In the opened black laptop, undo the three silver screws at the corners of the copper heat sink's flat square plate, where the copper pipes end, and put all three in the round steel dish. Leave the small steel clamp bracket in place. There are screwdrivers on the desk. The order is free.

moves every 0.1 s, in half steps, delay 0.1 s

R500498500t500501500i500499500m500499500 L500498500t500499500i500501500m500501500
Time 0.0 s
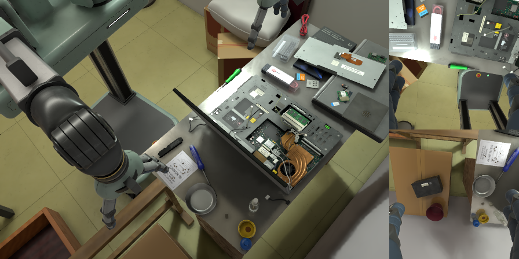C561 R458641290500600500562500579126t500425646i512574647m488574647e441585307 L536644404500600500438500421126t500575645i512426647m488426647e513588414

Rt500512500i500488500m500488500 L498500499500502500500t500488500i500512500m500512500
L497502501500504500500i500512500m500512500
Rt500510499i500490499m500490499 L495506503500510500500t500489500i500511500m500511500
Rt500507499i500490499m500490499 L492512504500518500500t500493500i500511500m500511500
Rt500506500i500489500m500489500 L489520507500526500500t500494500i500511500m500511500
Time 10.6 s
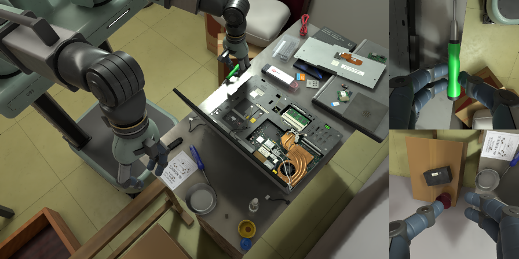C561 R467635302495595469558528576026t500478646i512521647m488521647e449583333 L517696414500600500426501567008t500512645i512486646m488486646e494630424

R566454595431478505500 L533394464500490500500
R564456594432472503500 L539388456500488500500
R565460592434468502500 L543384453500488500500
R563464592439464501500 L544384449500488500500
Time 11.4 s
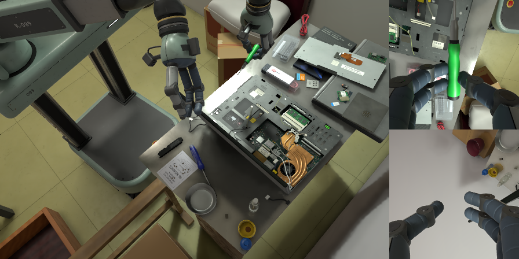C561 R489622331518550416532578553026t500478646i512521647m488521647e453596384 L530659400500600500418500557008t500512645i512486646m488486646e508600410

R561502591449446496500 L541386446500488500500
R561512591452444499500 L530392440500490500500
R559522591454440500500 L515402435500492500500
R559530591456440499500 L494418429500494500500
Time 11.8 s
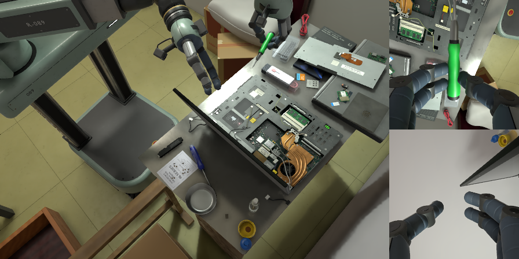C561 R500623346545525415519591537026t500478646i512521647m488521647e447609397 L536641390500600500414500552008t500512645i512486646m488486646e514585401

R558534588458438499500 L477436427
R556538587461438502500 L472456438
R555538585463440503500 L477472455
R551538582465442505500 L486484477
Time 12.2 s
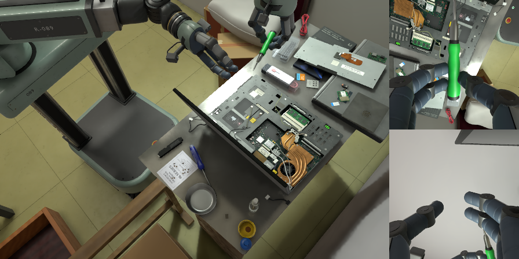C561 R510629361573507431509598519026t500478646i512521647m488521647e441621400 L533632380500600500414500550008t500512645i512486646m488486646e512578392

R548536574469446505500 L493492489
R534530557475458505500
R524520537484470505500
R513510519 Lt500486494i500513495
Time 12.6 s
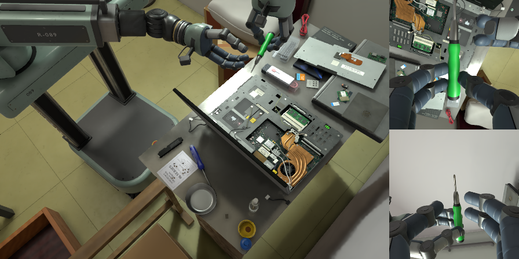C561 R517634372588500452503600505027t500478646i512521647m488521647e439629399 L532631379500600500414500550008t500512645i512486646m488486646e511577391

hold
R501500503
hold
R498498499
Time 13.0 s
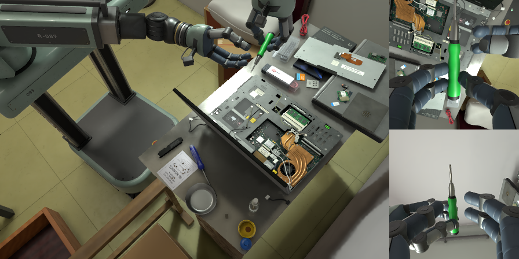C561 R518635373589500455502600504026t500478646i512521647m488521647e439629399 L532632379500600500414500550008t500512645i512486646m488486646e511577391

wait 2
R506498496
R513498492
R528496486
R535496482500502500500
R535496482
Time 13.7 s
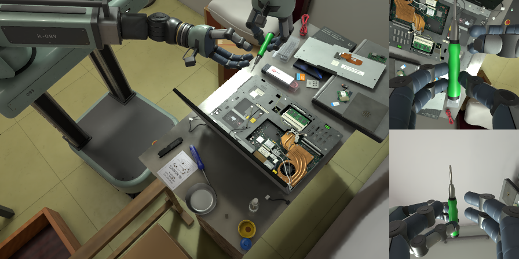C561 R520634372589500454502600504026t500478646i512521647m488521647e442629398 L532632379500600500414500550008t500512645i512486646m488486646e511577391

R528498486500502500500
R518498491
hold
hold
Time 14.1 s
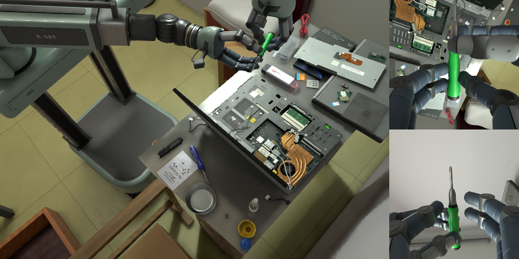C561 R525634370589500453502600504026t500478646i512521647m488521647e446629397 L532632379500600500414500550008t500512645i512487646m488486646e511577391

hold
R498498499
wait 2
Rt500505500i500495500m500495500
hold
Rt500506500i500494500m500494500
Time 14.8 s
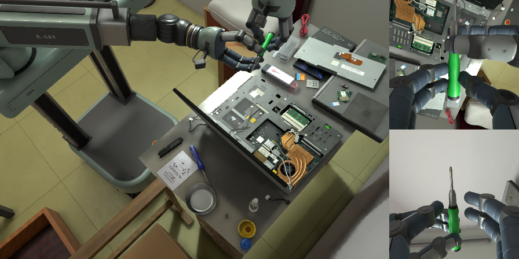C561 R525634370589500453502600504022t500480646i512519647m488519647e446629397 L532632379500600500414500550008t500512645i512487646m488486646e511577391

Rt500506500i500494500m500494500
Rt500505500i500494500m500494500
Rt500506500i500494500m500494500
Rt500501500i500494500m500494500
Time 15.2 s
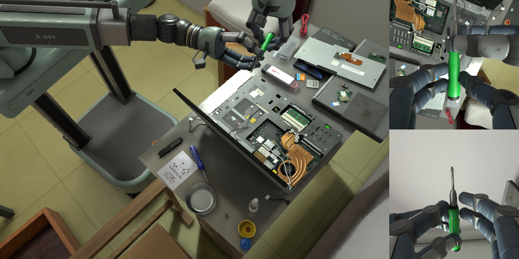C561 R525634370589500453502600504010t500486646i512512647m488513647e446629397 L532632379500600500414500550008t500512645i512486646m488486646e511577391

Rt500500499i500494499m500499499
Rt500507497i500496498m500495498
Rt500513495i500495497m500492496
Rt500517493i500492496m500489496
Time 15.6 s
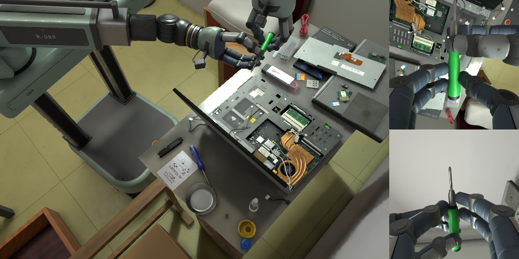C561 R525634370589500453502600504008t500486646i512509647m488511647e446629397 L532632379500600500414500550008t500512645i512487646m488486646e511577391

Rt500515494
Ri500491496
Rm500489495
hold
hold
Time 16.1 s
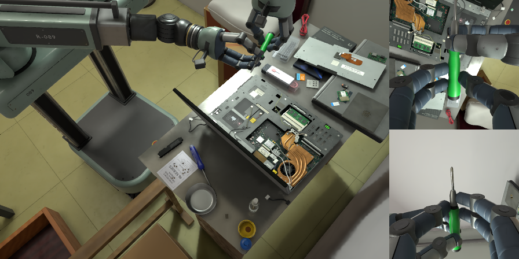C561 R525634370589500453502600504006t500487646i512510647m488511647e446629397 L532632379500600500414500550009t500512645i512487646m488486646e511577391

Lt500493497i500507498m500506498
Lt500499500i500501500m500501500
Lt500502500i500498500m500498500
Lt500504500i500496500m500496500
Lt500508500i500493500m500493500
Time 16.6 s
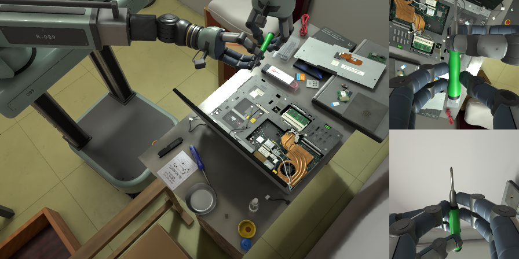C561 R525634370589500453502600504006t500488646i512509646m488512647e446629397 L532632379500600500414500550014t500515646i512484647m488484646e511577391

Lt500507500
Rt500509496i500494497m500490496 Lt500504500i500497500m500497500
hold
Ri500494498
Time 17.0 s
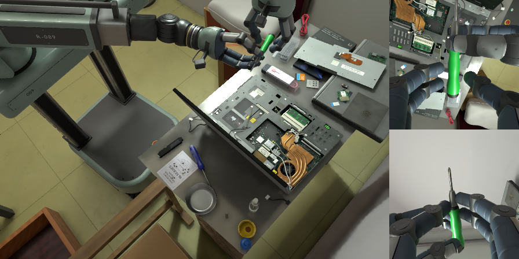C561 R525634370589500453502600504006t500488646i512509646m488512647e446629397 L532631379500600500414500550025t500521646i512479647m488479647e511577391

hold
hold
hold
R500498500503500497500
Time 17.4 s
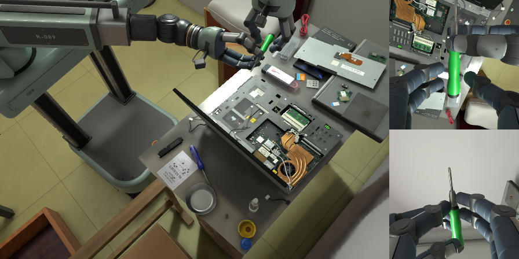C561 R525634370589500453502600504006t500488646i512510647m488512647e446629397 L532632379500600500414500550025t500521646i512479647m488479647e511577391

R500498500508500494500 L500494500
R500498500521500488500 L500488500
R498498499535500482500 L499482502
R498498499550500474500 L500476500
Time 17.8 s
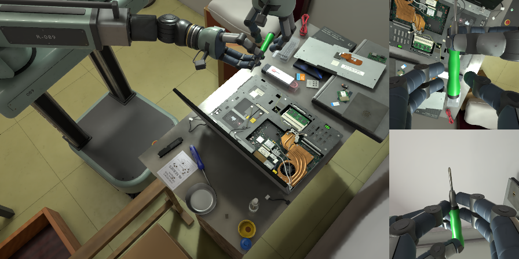C561 R525634370589500453507599513006t500488646i512510647m488512647e446629397 L532630379500600500414500550025t500521646i512479647m488479647e511576391

R498498499564500466500 L498468499
R500498500572500460500 L496462494
R500500500579500456500 L493458489
R500500500584500454500 L490458484
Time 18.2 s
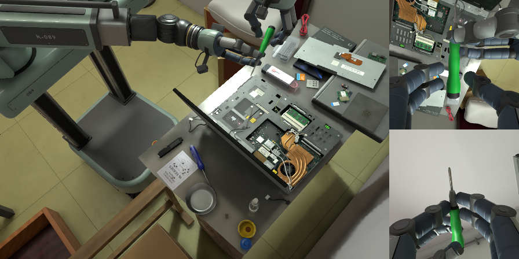C561 R525634370588499453527583549006t500488646i512510647m488512647e446630397 L531625378500600500414500550025t500521646i512479647m488479647e511571391

R498498499589500453500 L488460477
R498498499586500454500 L484464472
R498498499584500456500t500510496i500493497m500489496 L481468469
R500498500576500459500t500512495i500492496m500488495 L481474469
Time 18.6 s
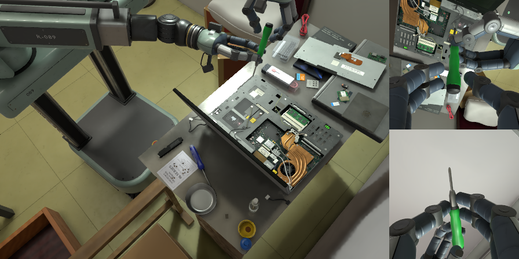C561 R525634370588499453543541580006t500488646i512510647m488512647e446630397 L529619374500600500414500550025t500521646i512479647m488479647e510566387

R500498500567500463500t500509496i500494497m500490496 L483480469
R500498500553500471500 L485486474
R501498498538500479500i500495498 L488490479
R499498497525500487500 L492494487
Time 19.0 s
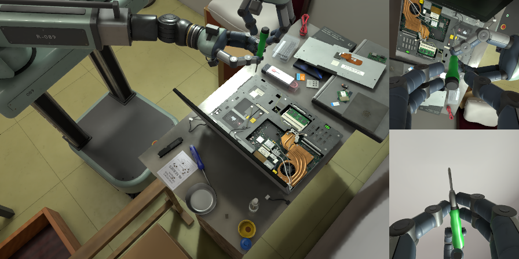C561 R525634370588499453547504588006t500488645i512509646m488512647e447630397 L527616370500600500414500550025t500521646i512479647m488479647e508564383

hold
R498498499
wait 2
Lt500494500i500505500m500505500
L500498500
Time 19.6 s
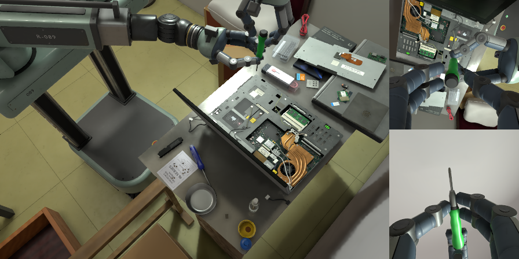C561 R525634370588499453547498588006t500488645i512509646m488512647e447630397 L526616369500600500414500550024t500521646i512480647m488479647e507564383

Lt500494500i500505500m500505500
Lt500494500i500505500m500505500
L499498502t500494500i500505500m500505500
Lt500497500i500505500m500505500
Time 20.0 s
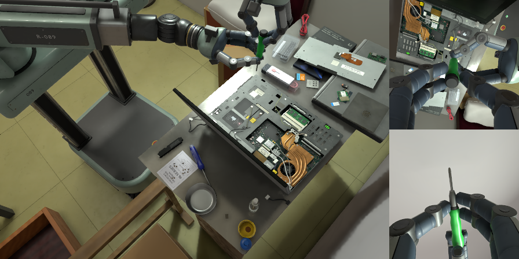C561 R525634370588499453547498588006t500488645i512509646m488512647e447630397 L526616369500600500414500550010t500513646i512486647m488485647e507564383

Lt500500499i500505500m500500499
Lt500494497i500503498m500504498
Lt500487495i500506497m500508497
Lt500485494i500507497m500509497
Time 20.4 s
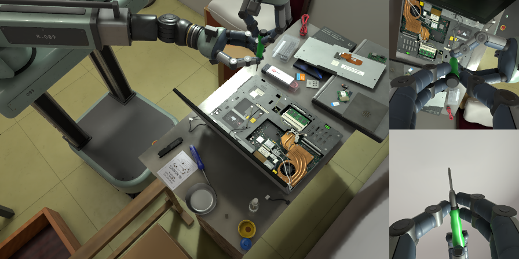C561 R525634370588499453547498588006t500488645i512509646m488512647e447630397 L526616369500600500414500550009t500513646i512488647m488486646e507564383

Rt500505498i500497499m500495498 Lt500487495i500508497m500509497
Rt500501500i500500501m500499500 Lt500489495m500510496
Rt500498500i500502500m500502500 Li500509496
Rt500496500i500504500m500504500
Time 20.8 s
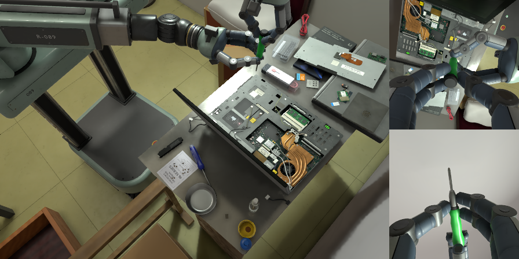C561 R525634370588499453547498588008t500487646i512510647m488513647e447630397 L526616369500600500414500550007t500511645i512488647m488486647e507564383

Rt500491499i500510499m500509499
Rt500491500i500510500
Rt500495500i500507500m500505500
Rm500501500
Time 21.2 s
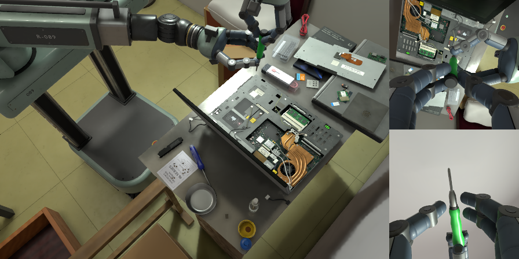C561 R525634370588499453547498588025t500478645i512519646m488521647e447630397 L526616369500600500414500550007t500511645i512488646m488486646e507564383

hold
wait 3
R497498501 L503498499
R492498504 L506498496
R482498505502502501500 L514500490500504500500
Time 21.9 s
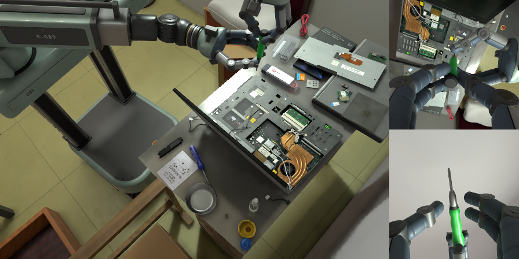C561 R525634370588499453547498588026t500478646i512521646m488522647e446630397 L527616369500600500414500550007t500511645i512488646m488486646e508564383

R468496507501504503500 L522502484500510500500
R458488495503508509500 L528506478498526499500
R448476473507514519500 L529512474499548497500
R444464444509518530500 L527518469499572496500
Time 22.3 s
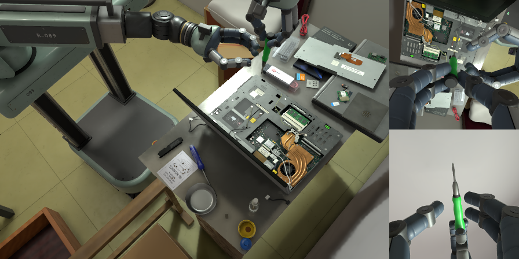C561 R519633369586504449551499586026t500478646i512521646m488522647e441626398 L531617366500600500420501561007t500511645i512488646m488486646e512564380

R442456420511522537500 L523524468498592493500
R442456406514522542500 L519530466498602493500
R442458399516522543500 L517532466498608493500t500488495
R443466396516518543500 L517536466501608492500t500486494i500510496m500511496
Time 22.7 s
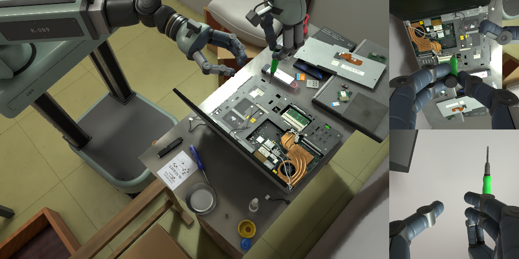C561 R509626354576526440561505579026t500478646i512521646m488521647e438611391 L535622361503600498463503593007t500511645i512488646m488486646e514568376

R444474394517512539500 L517540466501610492500t500485493i500512495m500513495
R442484393516508535500 L517544468501608490500t500484493
R440494392515504530500 L517548468503610490500
R440506392515502526500 L517552468504608489500
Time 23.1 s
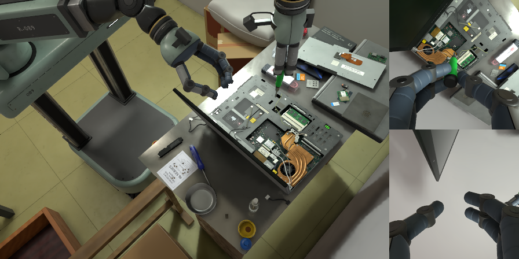C561 R499624337565546439564511576026t500478646i512521646m488521647e435599378 L538629355506600495525503597006t500511645i512488646m488486646e515575373

R440520394514498523500 L517556468504610489500
R443536397515496519500 L517562468504608489500
R447552403514492515500 L517566468506610487500
R453570411515490513500 L517570466506608487500
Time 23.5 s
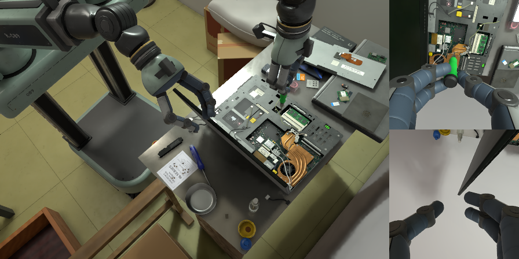C561 R490629320560558445561512578026t500478646i512521646m488521647e430598362 L541639350509599493576498564006t500511645i512488646m488486646e516583369

R463586421513490511500 L517572466507608485500
R473598434514490509500 L517576468507608485500
R483608448513490506500 L517578468507608485500
R491616462511490504500 L518580470507602485500
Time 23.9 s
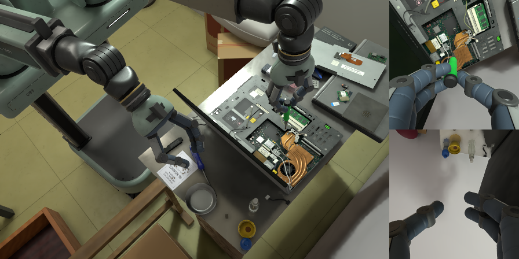C561 R484647307560566454555508583026t500478646i512521646m488521647e427606349 L544654343512599490599488500006t500511645i512488646m488486646e518594365

R498622474511490504500 L517580472506592487500
R501624484511492504500 L514572477506572489500
R503626490510494503500 L509562484504548493500
R502626494508496501500 L507548490504526495500
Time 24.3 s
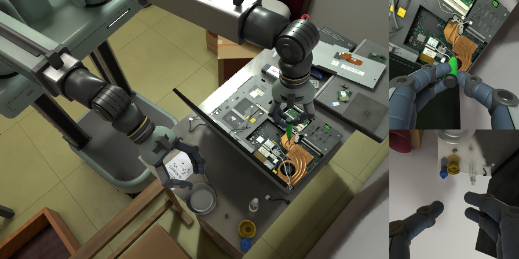C561 R485666304560569461551504586026t500478646i512521646m488521647e427621343 L546665340513599489592484464006t500511645i512488646m488486646e519605363

R501624496506496500500 L506532496
R503616499506498500500 L503520499
R503602499504498499500 L500508500
R504588499
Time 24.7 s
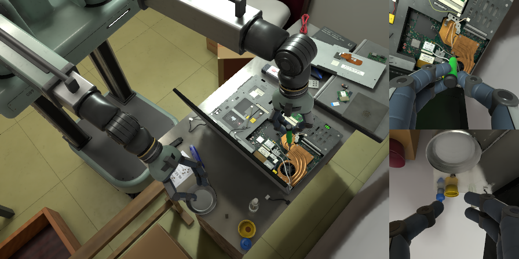C561 R485686304561570464550501587026t500478646i512521646m488521647e428636340 L547670339514598489590483459006t500511645i512488646m488486646e520609362

R505572497
R505556497
R503536497
R501522498
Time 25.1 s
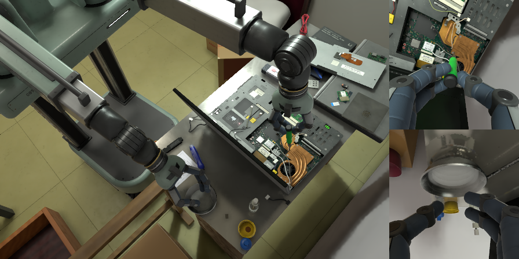C561 R486696304561571465549501587026t500478646i512521646m488521647e429645339 L547670339514598489590483459006t500511645i512488646m488486646e520609362

R500508500
hold
hold
L496502499
L495508496
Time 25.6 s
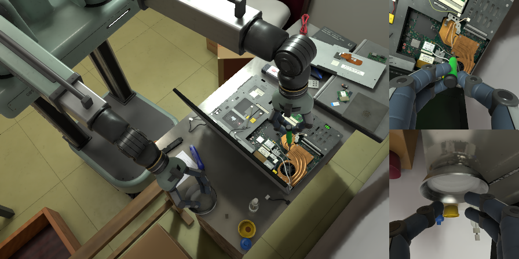C561 R486698304561571465549501587026t500478646i512521646m488521647e429646339 L547670339514598489590483459006t500511645i512488646m488486646e520609362

L494512494
L496514494
L497510497
L499508497
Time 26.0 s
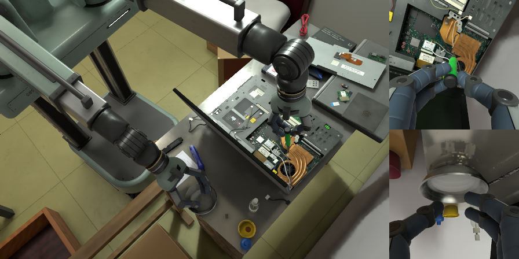C561 R486698304561571465549501587026t500478646i512521646m488521647e429646339 L546672338514598489590483459006t500511645i512488646m488486646e519611361

hold
hold
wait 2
L497500501
hold
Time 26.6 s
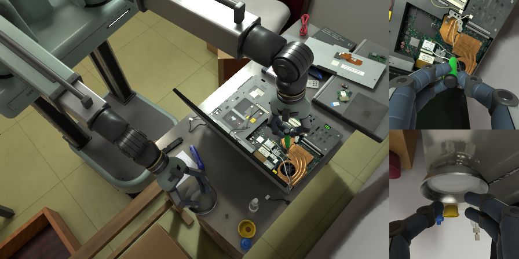C561 R486698303561571465549501587026t500478646i512521646m488521647e429646339 L546673338514598489590483459006t500511645i512488646m488486646e519612361

L498502499
L498502499
L501502498
L501502498
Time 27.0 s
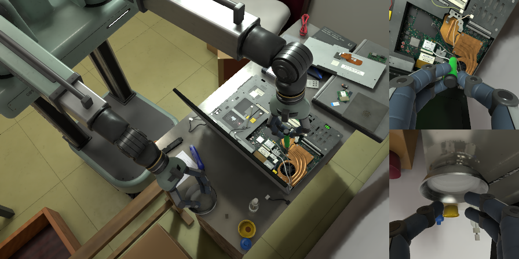C561 R486698303561571465549501587026t500478646i512521646m488521647e429646339 L546673338514598489590483459006t500511645i512488646m488486646e519613361

L501502498
L500502500
L500502500
L500504500
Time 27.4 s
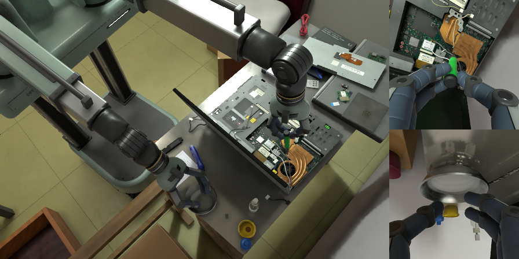C561 R486698303561571465549501587026t500478646i512521646m488521647e429646339 L546674337514598489590483459006t500511645i512488646m488486646e519613361

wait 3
L500502500
hold
L500504500
hold
hold
L501504498492464504500
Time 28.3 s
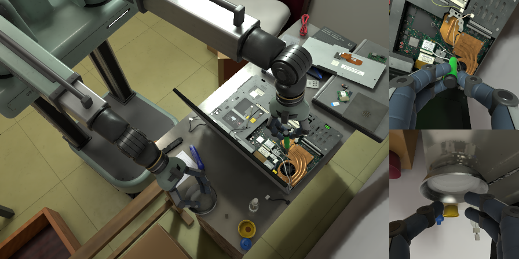C561 R486697304561571465549501587026t500478646i512521646m488521647e429646339 L546674337514598489590483459006t500511645i512488646m488486646e519614361

L503506499487424508500
L504506499481384513500
L504506499480362517500
L506504500479350519500
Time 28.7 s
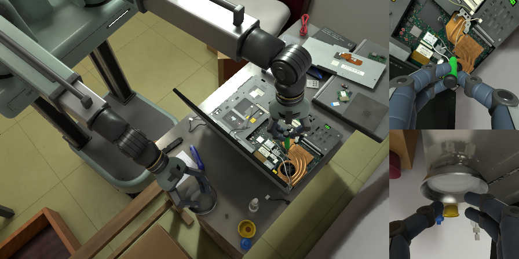C561 R486697304561571465549501587026t500478646i512521646m488521647e429646339 L546674337514598488599486501006t500511645i512489646m488486646e519614361

L506504502477344520500
L506504502477342520500
L505506504477342520500
L505506504477342520500
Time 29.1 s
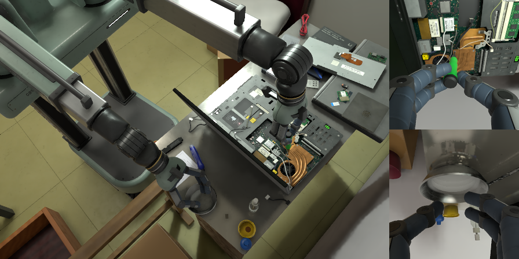C561 R486697304561571465549501587026t500478646i512521646m488521647e429646339 L547674337515598488564500577006t500511645i512489646m488486646e519614361

L504506506477344520500
L503506505477344520500
L500506506477344520500
L500506506477342520500
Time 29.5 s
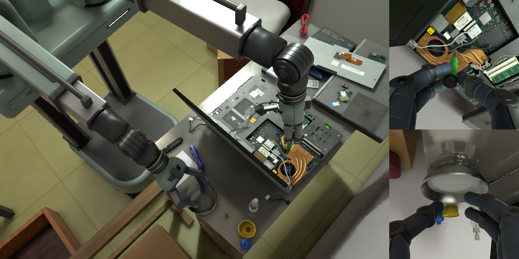C561 R486697304561571465549501587026t500478646i512521646m488521647e429646339 L548674338515598488481515597006t500511645i512489646m488486646e520614362

L498506506477342520500
L498506506477342520500
L497506503477344520500
L495508503477344520500
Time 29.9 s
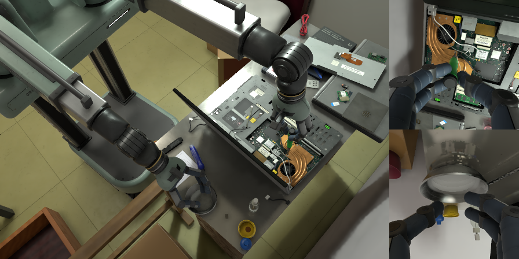C561 R486697304561571465549501587026t500478646i512521646m488521647e429646339 L547674339515598488408518534006t500511645i512489646m488486646e519614362

L496508501477342520500
L494506500477342520500
L496506499477342520500
L496506499477344520500
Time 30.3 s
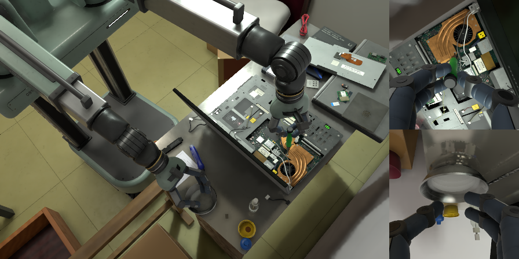C561 R486697304561571465549501587026t500478646i512521646m488521647e429646339 L546675339515598488410508458006t500511645i512489646m488486646e518614363

L497506497477344520500
L496506494477344520500
L497506495477342520500
L498506493477342520500
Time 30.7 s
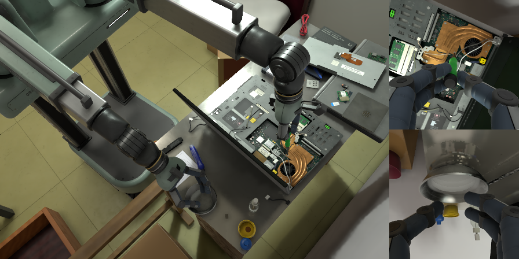C561 R486697304561571465549501587026t500478646i512521646m488521647e429646339 L546675339514598488486490401006t500511645i512489646m488486646e518614362

L500506494477350518500
L499506496483392513500
L501506498491440508500
hold
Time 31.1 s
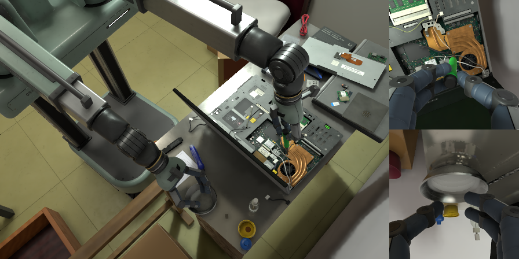C561 R486697304561571465549501587026t500478646i512521646m488521647e429646339 L545675338515598488548482414006t500511645i512489646m488486646e518614362

L503506499499492502500
hold
hold
hold
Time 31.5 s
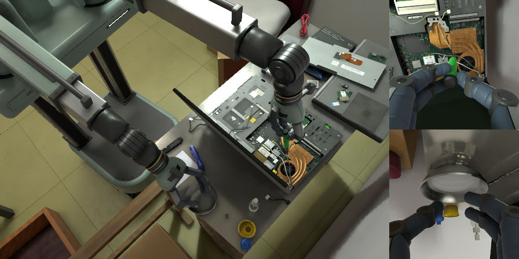C561 R486697304561571465549501587026t500478646i512521646m488521647e429646339 L546675338514598488553482417006t500511645i512489646m488486646e518614362

L499502502506536496500
L499500504511576491500
L501500504517616487500
L501500504520638483500
